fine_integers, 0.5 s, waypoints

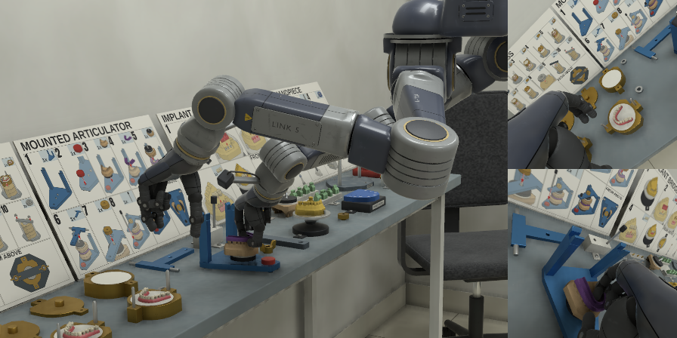R 443 202 48, 8 -5 -100, 82 -57 10, 10, tips 18 28 107, 18 62 108, 6 44 64, -10 43 56, -22 41 51. L 378 521 172, 0 -1 -100, -100 8 0, 69, tips 15 -5 124, 24 -89 125, 6 -89 125, -10 -40 66, -21 -39 59. Base. Camera -436 1566 521, 52 -83 -19, -85 -53 -2
44276,20239,4770,27088,14198,796,979,1810,2830,10681,1789,6187,10773,637,4431,6393,-991,4258,5646,-2182,4126,5134,37756,52120,17169,21238,-23119,75,6869,1475,-484,12448,2365,-8855,12549,642,-8853,12523,-994,-3992,6558,-2111,-3946,5929,0,0,0

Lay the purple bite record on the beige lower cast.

44375,20110,6282,27161,14227,766,1181,1707,2879,10656,1707,6626,10777,637,4336,7316,-987,4145,6416,-2128,3936,5841,37746,52104,17186,21244,-23126,64,6866,1488,-443,12446,2369,-8955,12543,638,-8868,12525,-997,-3994,6505,-2086,-3948,5933,-6,5,0
